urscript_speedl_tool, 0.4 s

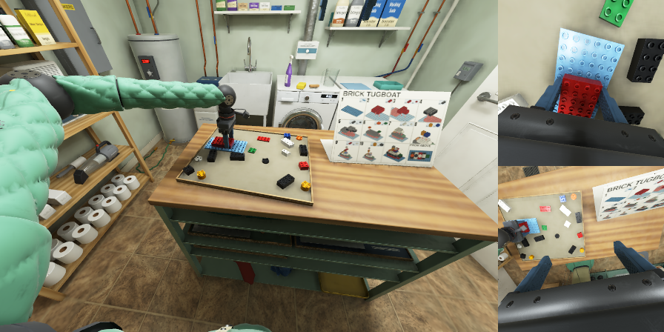R 265 -17 623, 0 100 0, 100 0 -8, 110. L -96 431 682, 0 100 0, -21 0 -98, 62. Camera 470, 0 65 76, 100 0 0

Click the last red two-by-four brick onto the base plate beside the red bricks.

speedl(in_tool([0.004, 0.000, 0.003, 0.00, 0.00, 0.00]), a=5) # right
rq_move(0) # right
speedl(in_tool([0.000, -0.004, -0.019, 0.01, -0.01, 0.00]), a=5) # left
rq_move(76) # left
